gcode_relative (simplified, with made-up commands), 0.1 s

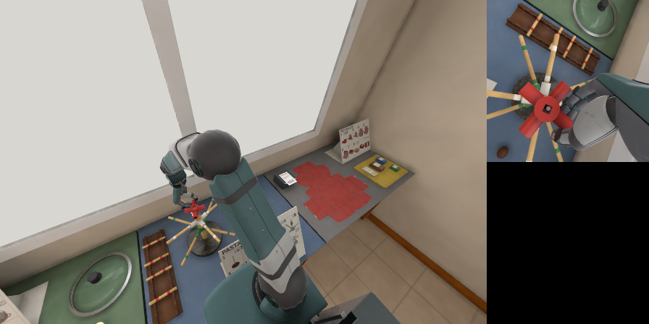R 504 128 320, -13 -59 -80, 17 78 -60, 23, tips 15 28 125, 24 66 125, 6 66 125. Base. Camera 13 133 966, 65 -35 -67, -48 -88 0

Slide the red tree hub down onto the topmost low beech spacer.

G91 G1 X0.0 Y0.0 Z0.0 A0.0 B0.0 C0.0 S22.5
